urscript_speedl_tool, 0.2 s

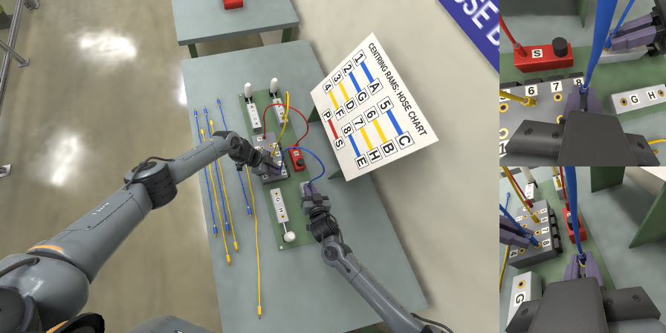R 237 855 242, -4 52 85, 100 0 5, 14. L 113 855 314, 71 70 -10, -13 -1 -99, 14. Base. Camera 933, 0 93 36, 100 0 0

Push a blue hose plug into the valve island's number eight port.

speedl(in_tool([-0.031, -0.001, 0.016, 0.00, 0.00, 0.00]), a=5) # right
rq_move(255) # right
speedl(in_tool([-0.028, 0.000, 0.020, 0.02, -0.02, -0.04]), a=5) # left
rq_move(255) # left
set_base([0.000, 0.000, 0.00])
